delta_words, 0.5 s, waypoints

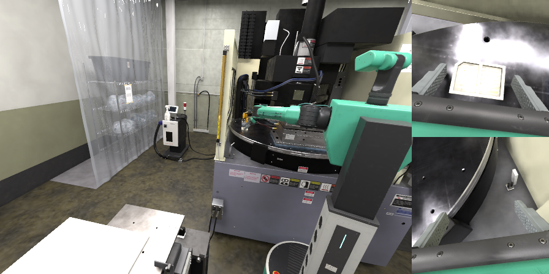R 1246 435 1113, 18 69 70, 94 8 -32, 110. L 419 495 1659, -63 77 12, 19 0 98, 108. Base. Camera 1544, 2 35 94, 100 -5 0

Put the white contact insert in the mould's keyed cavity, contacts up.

R right 0 tipaway 0 L left 2 down 5 tipaway 0 B500500500
